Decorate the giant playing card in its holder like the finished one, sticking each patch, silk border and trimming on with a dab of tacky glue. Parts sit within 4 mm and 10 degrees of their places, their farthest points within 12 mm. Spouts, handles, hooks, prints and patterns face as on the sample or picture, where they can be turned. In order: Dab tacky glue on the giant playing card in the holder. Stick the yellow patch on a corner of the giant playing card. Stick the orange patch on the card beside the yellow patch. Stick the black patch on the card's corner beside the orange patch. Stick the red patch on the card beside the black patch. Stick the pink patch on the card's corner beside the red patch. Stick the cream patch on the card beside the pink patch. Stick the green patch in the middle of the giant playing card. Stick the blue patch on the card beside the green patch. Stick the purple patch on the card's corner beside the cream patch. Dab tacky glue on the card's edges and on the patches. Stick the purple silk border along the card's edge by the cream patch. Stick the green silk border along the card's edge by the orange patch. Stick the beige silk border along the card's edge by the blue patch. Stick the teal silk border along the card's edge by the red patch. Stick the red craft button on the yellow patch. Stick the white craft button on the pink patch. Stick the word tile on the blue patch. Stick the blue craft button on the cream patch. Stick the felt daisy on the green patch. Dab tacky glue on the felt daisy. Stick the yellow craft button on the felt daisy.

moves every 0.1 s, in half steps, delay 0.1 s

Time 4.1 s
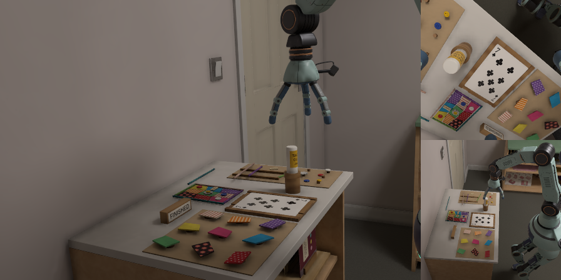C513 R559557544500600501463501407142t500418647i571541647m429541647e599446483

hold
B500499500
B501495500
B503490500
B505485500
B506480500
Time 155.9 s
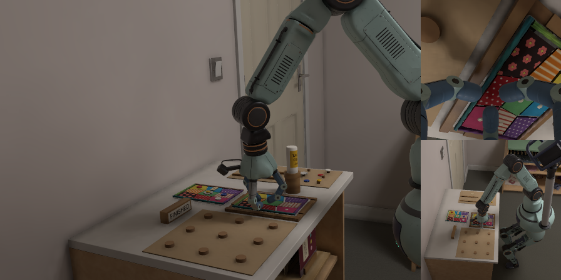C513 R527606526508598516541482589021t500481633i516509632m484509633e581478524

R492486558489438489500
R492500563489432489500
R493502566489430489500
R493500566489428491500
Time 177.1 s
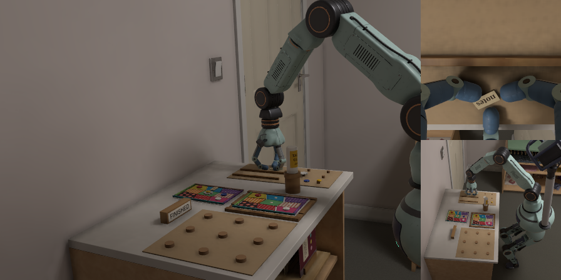C513 R546615621500600501449500586023t500480632i517510632m483510632e584493569

Rt500505501i496498501m504498501
hold
hold
Rt500504500i496498500m504497500
Rt500499500i495497500m500499500
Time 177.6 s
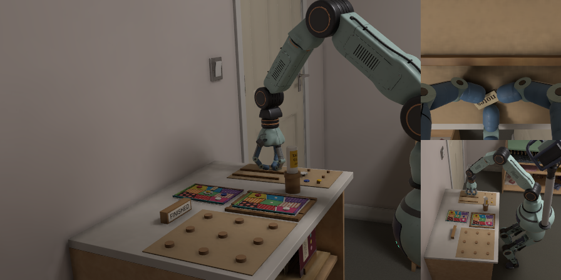C513 R546615621500600501449499586015t500485633i513508633m486508633e584493569

hold
Rt500501499i499500499m501499499
Rt500503498i499499498m504498498
Ri500500499
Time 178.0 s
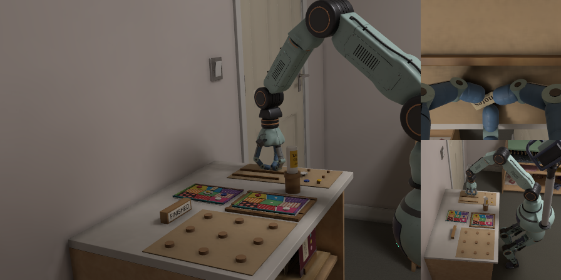C513 R546615621500600501449499586013t500484632i510506632m486508633e584493569

Rt500503499i499499499
hold
hold
R500490500
R500472498500498500500
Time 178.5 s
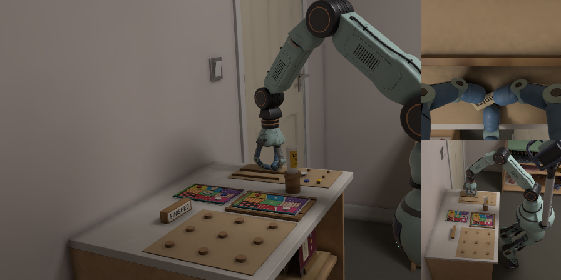C513 R546615621500600501449500586012t500485633i510506632m486509633e584493568

R497444492500496500500
R493428479500492500500
R481440447500482500500
R468464417500470500500
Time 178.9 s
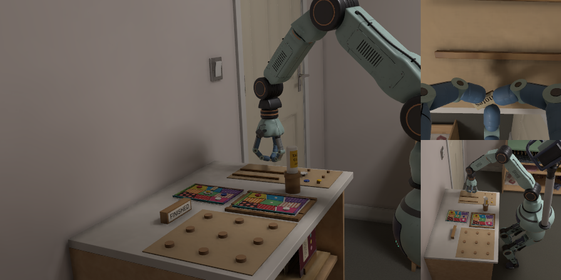C513 R545603617500600501445499583012t500485633i510506632m487509633e587485561

R462486404500464500500
R463496400498462500500i498499499m502496498
R463500398498462500500
R461500398498462500500
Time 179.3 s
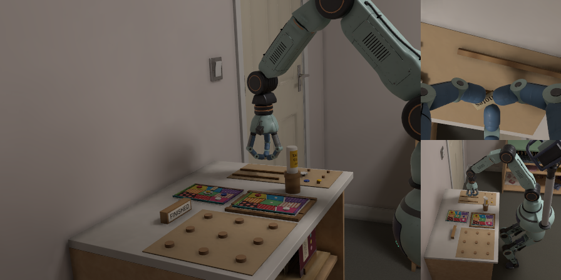C513 R537600596500600501424499566012t500485633i510506632m487509633e587480550

R461500396500460500500
R465502399500462500500
R475502398498462500500
R487502395498460500500
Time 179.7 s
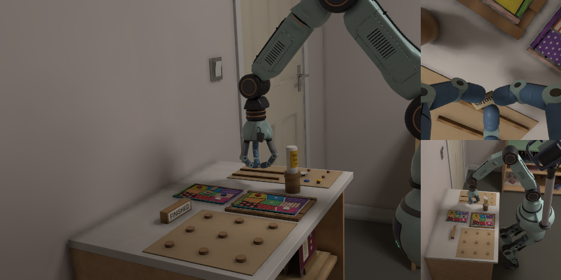C513 R530600577500600501410499544012t500485633i510505631m487508633e586478544

R511500399498460500500
R533504403498460500500
R544518413498464500500
R544534425498468500500
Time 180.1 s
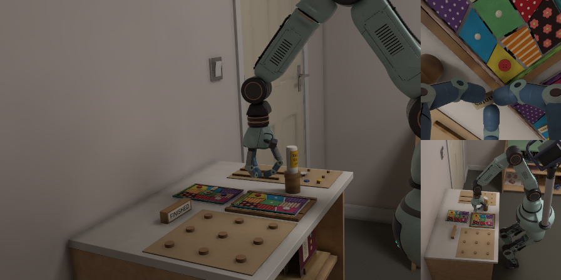C513 R533601552500600501401500512012t500485633i510505631m486508633e589474534

R531544452498480500500
R513548481
R503540496
R500526500500500500500
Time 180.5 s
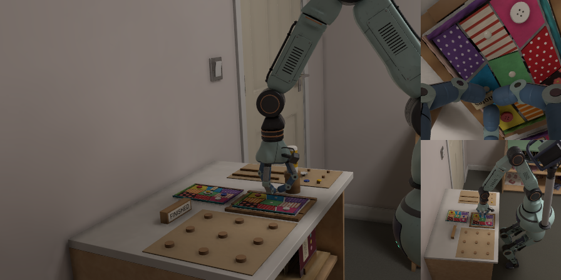C513 R538611544500600500400500500012t500485633i510505631m486508633e585476533

hold
R500502500
hold
hold
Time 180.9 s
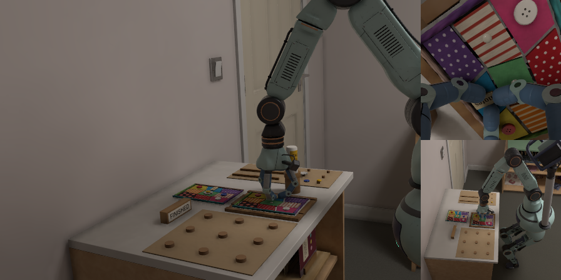C513 R538613544500600500400500500012t500485633i510505631m486508633e584477534

Rt500501499i499500500m501498499
Rt500500499i499500500m501500500
Rt500498500i502501500m498501500
Rt500495500i504502500m496502500
Rt500494500i508504500m495503500
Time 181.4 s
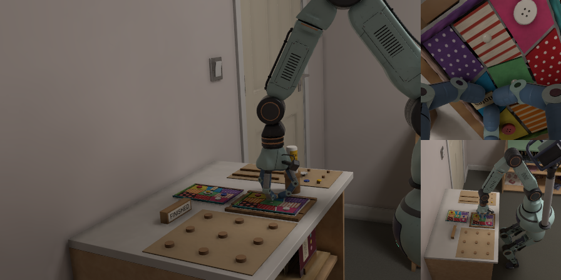C513 R538613544500600500400500500015t500483633i511506631m485509633e584477534

Rt500496500i507504501m497502500
hold
Rm499500500
hold
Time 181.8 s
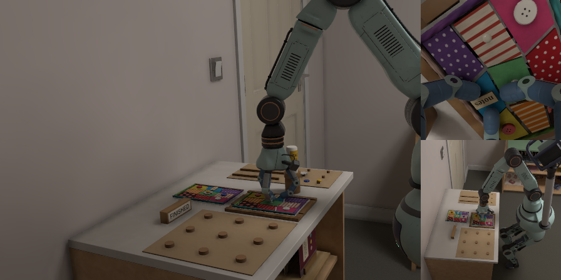C513 R538613544500600500400500500025t500479633i517510632m482511633e584477534

hold
R500488500t500501499m501499499
R500470500
R502444502t500501500m501499500
R505422505500498500500
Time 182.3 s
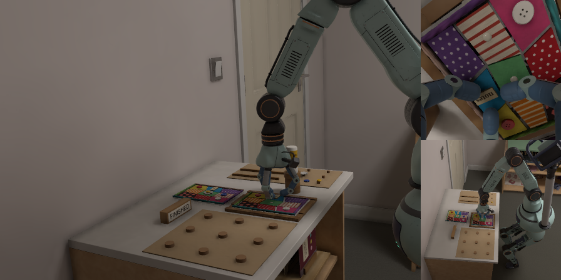C513 R538608544500600500400500500024t500479632i517510632m483510632e589473532

R511402511500496500500
R516392520500494500500
R526394534500492500500
R536408547498490498500
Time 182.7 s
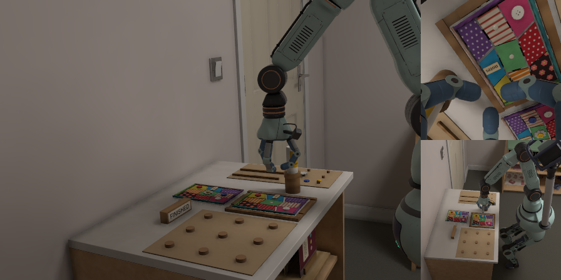C513 R541587547499600501400499496024t500480633i517510632m483510633e607466529

R552432567500490498500
R564460583500492498500
R569484590500492498500
R569500592500492500500
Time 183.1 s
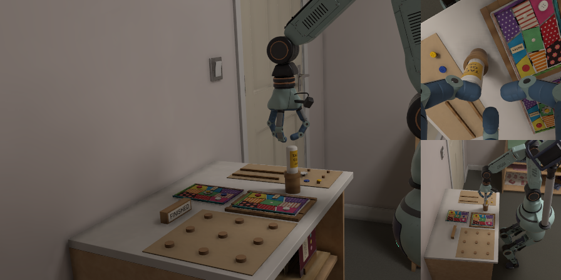C513 R553574562500600500401500490024t500480633i517510632m483510633e616463526

R569524590502490500500
R562548581502490498500
R541580556502492498500
R520604531502492498500
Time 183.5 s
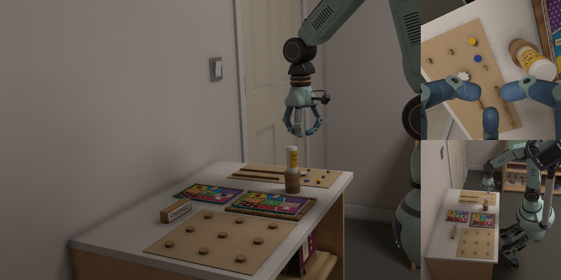C513 R566580580499600500401499483024t500480633i517510632m483510633e612465531

R509608511502492498500
R504596503502494498500
R500574500
R500550500
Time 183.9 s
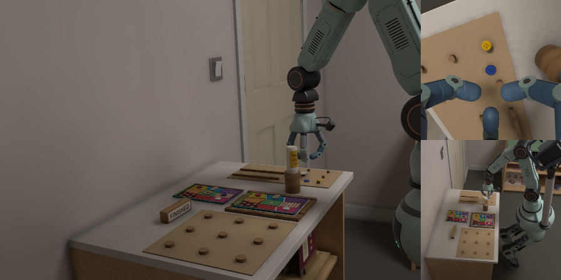C513 R568602582501600500402501478024t500480633i517510632m483510633e601470542

R500526500
hold
hold
hold
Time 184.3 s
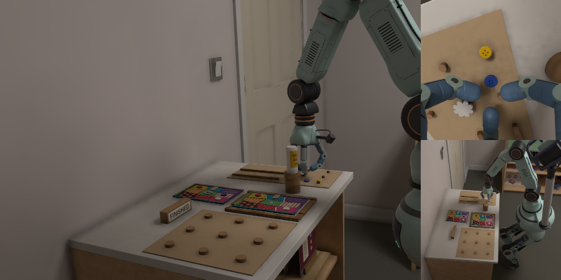C513 R568607582500600501402500478024t500480633i517510632m483510633e599472544

R502520500500502500500
R502538500500504500500
R500542500
R500534500500502500500
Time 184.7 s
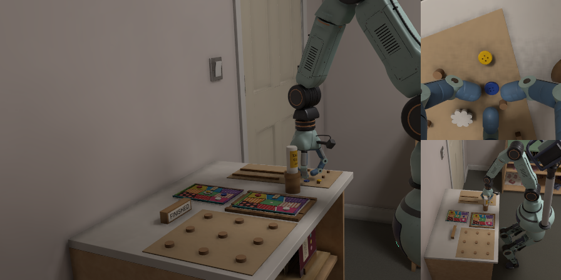C513 R568612582500600501402500480024t500480633i517510632m483510633e597473547

R500520498
hold
hold
Rt500504500i496498500m504498500
hold
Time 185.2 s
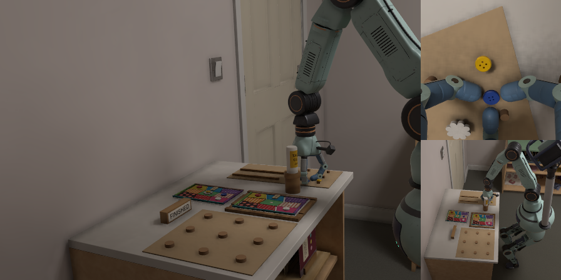C513 R568615582500600501402500480023t500480632i517510632m483509632e594476549

Rt500504500
Rt500504500i496498500m504498500
Ri496498501m504498501
Rt500499501i499499501m501499501
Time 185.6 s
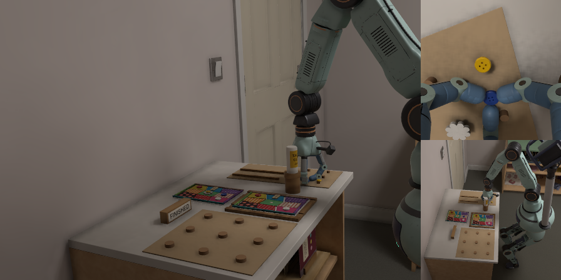C513 R568615582500600501402500480013t500485632i513508632m487507632e594476549

Rt500500499i498499498m502499498
hold
hold
Ri499499499
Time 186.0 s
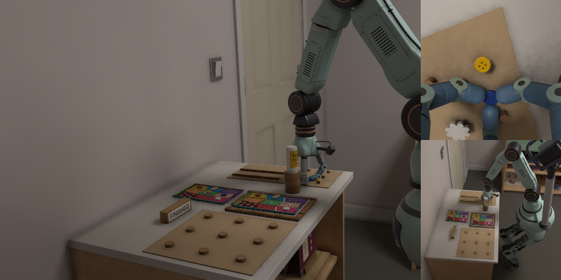C513 R568615582500600501402500480013t500485632i513507632m487507632e594476549

Rm501500500
hold
hold
R500488500
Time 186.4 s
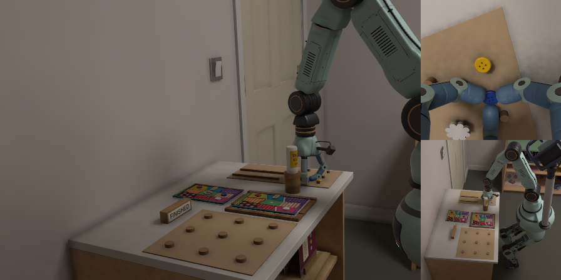C513 R568615582500600501402500480014t500485632i513507631m487507632e594476549

R500470500
R500440498500502500500t500501500i498499500m502499499
R499416496500504500500
R496398487500510500500t500504501i497499501m503498501
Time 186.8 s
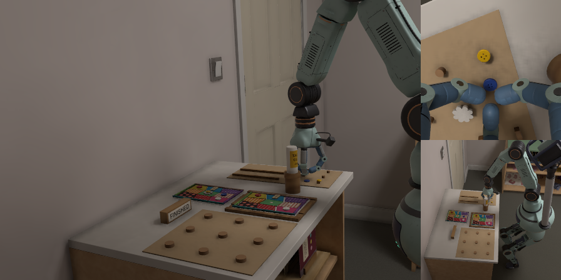C513 R568603582500600501402500482010t500486631i511506631m489506631e601470542

R491390477500518500500i497499501
R483392461498524500500t500504501i497498501m503498501
R478404449498526500500t500504501i496498501m504498501
R472430438498526500500t500505500i496498500m504498500
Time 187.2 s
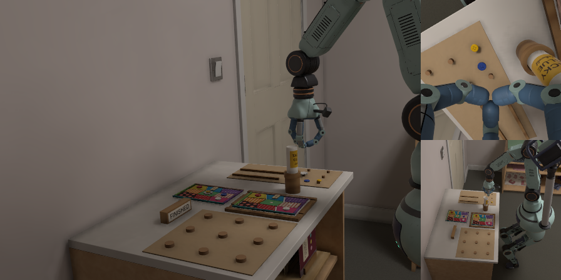C513 R565581574500600501400500498003t500490633i508505633m492504632e615464527

R481468457498516500500t500505500i496498500m504498500
Rt500501499i498499499m502499499
Rt500503498i496497497m504497497
Rm505497497
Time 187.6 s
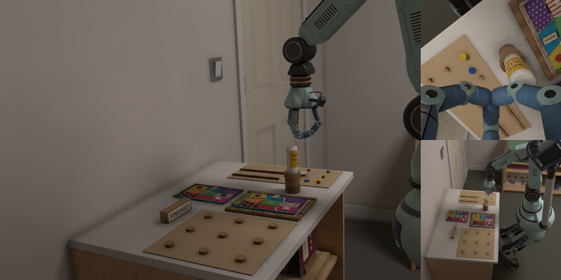C513 R562577569500600500400500505000t500492633i507504633m493504633e618463525

R500500498500500500500
hold
hold
R511512508m504498497
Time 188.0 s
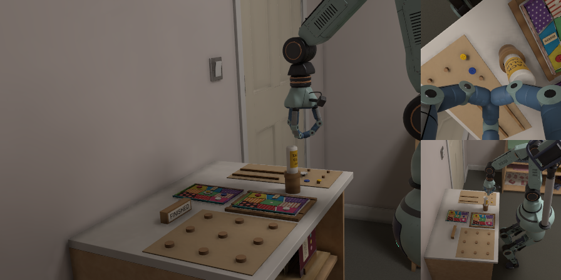C513 R562577568500600500400500505000t500492633i507504633m494504634e618463525

R522526515500498500500t500500499i499499498m501500498
R535542525t500494500i505503499m495503499
R544556534500498500500t500488500i510506499m490506499
R531570540500496500500t500489501m490506500
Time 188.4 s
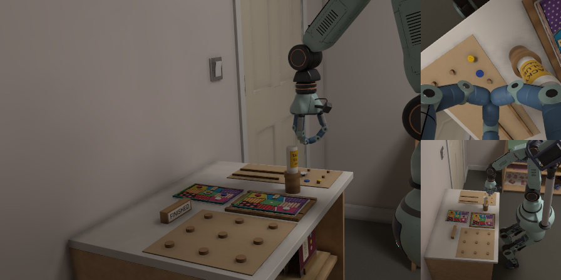C513 R569585573500600500400500504008t500487633i510506632m490506632e615464528

R511576542t500493499
R491574537502498500500t500498499
R482570530502498500500
R486554516
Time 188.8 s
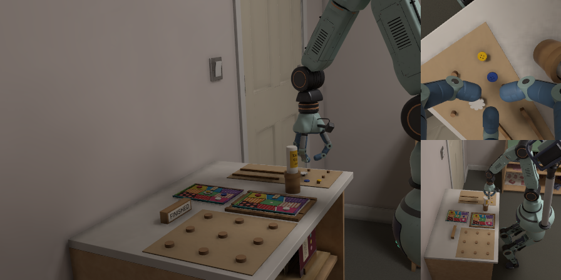C513 R569601581500600500400500501023t500480632i517510632m483510633e603469540

R493540507
R498520502
hold
hold
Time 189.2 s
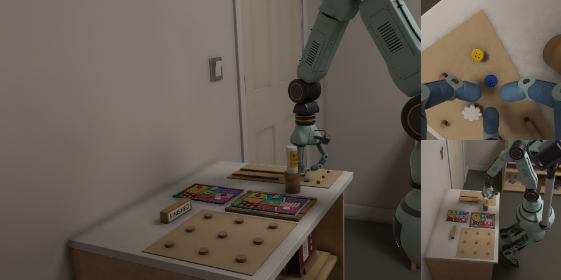C513 R568607582500600500400500501023t500480632i517510632m483510633e599471544

hold
R500510500500490500500
R500520500500480500500
R500528500500478500500
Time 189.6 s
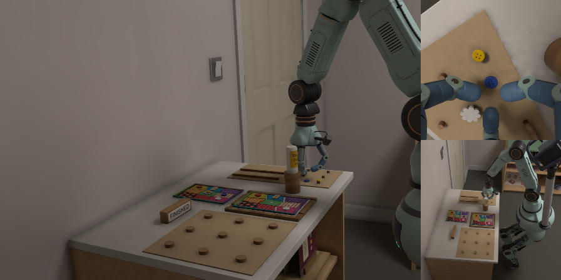C513 R568609582500600500400500494023t500480632i517510632m483510633e598472545

R502530498500478500500
R502528500500486500500
R500524500
R500514500
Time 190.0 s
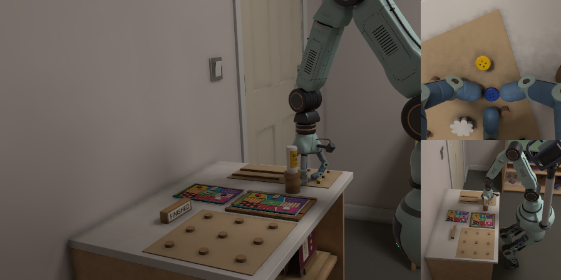C513 R568614582500600500401500483023t500480632i517510632m483510633e595475548

hold
hold
R500502500t500505500i496498500m504498500
hold
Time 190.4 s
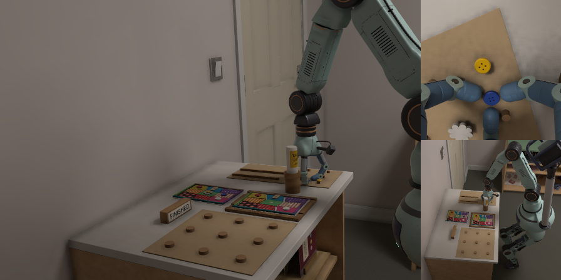C513 R568615582500600500401500484022t500481632i517509632m483510632e594475549

Rt500505500m504498500
Rt500504500i496498500m504498500
Ri496498500m504498500
Rt500499500i499499500m501499500
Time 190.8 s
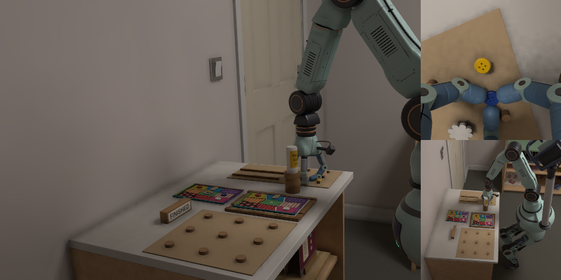C513 R568615582500600500401500484013t500486632i513508633m487508633e594475549

Rt500500499i498499498m502498498
hold
hold
Rm502500499
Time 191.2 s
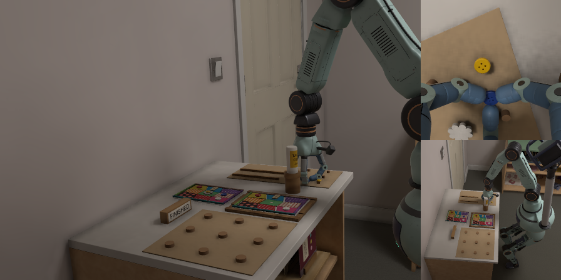C513 R568615582500600500401500484013t500485632i513507632m487507632e594476549

Ri499499500
Rm501499500
hold
R500494500
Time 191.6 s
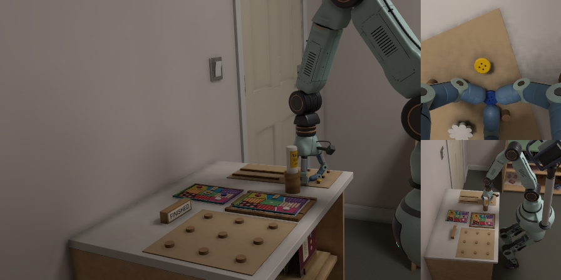C513 R568615582500600500401500484013t500485632i513507632m488508631e594475549

R500482500
R500458498t500502500
R498428498500502500500t500502499
R495406491500506500500i498499499
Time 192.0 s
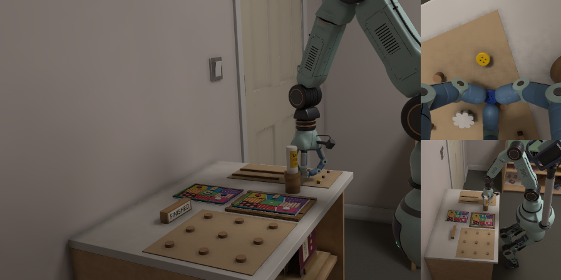C513 R568606582500600500401500484012t500486632i512507632m488507632e600471544

R492392481500514500500m502498499
R488388468500522500500
R481394457500526500500
R474414440498528500500m502499499
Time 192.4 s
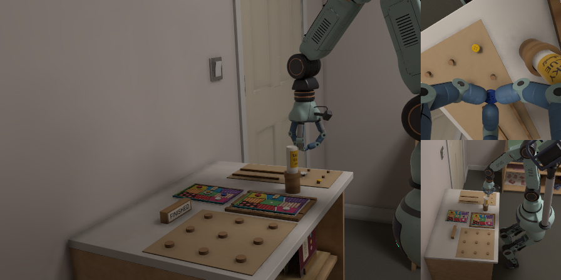C513 R566583576499600501400499499012t500486632i512507632m487507632e614464529

R464438419498530500500
R458468404498530500500
R455496397498530500500
R455522397498530500500
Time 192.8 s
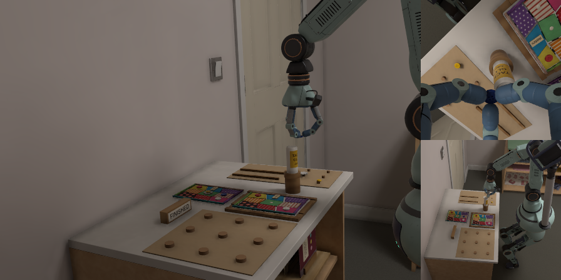C513 R557574556500600501402499521012t500486632i512507632m487507632e622462523

R458548406498530500500
R463570416498530500500
R467590427498528502500
R473600442498524502500
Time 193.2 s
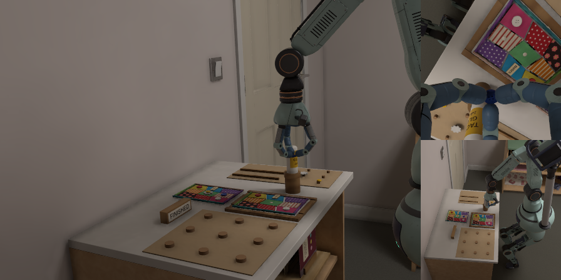C513 R549588538500600501409499541012t500486632i512507632m487507632e611464527

R480604453498522502500
R486598466498516502500
R492578483
R499556494
